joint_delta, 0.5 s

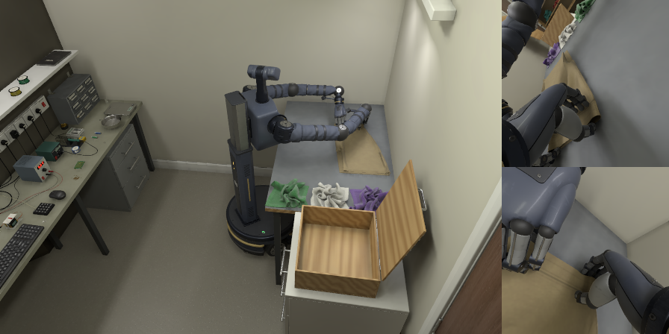R joints 78 19 -77 49 92 -57 -29, 709 -88 17, -1 -2 -100, 60 80 -2, 36, tips 15 20 124, 21 71 126, 4 71 125, -13 72 122, -28 74 109. L joints 75 10 -74 48 111 -82 -96, 598 -11 19, 11 -15 -98, 58 81 -6, 36, tips 15 -22 124, 20 -73 126, 4 -72 125, -13 -72 122, -27 -74 109. Torso joints 590. Base. Camera -700 -1684 1517, 27 70 -67, 91 -41 -7

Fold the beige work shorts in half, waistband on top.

R500494499490500498496483t500506500i500488500m500490500r500490500l500490500 L501488501472504486492485t500494500i500509499m500509500r500510500l500510500 B500500500
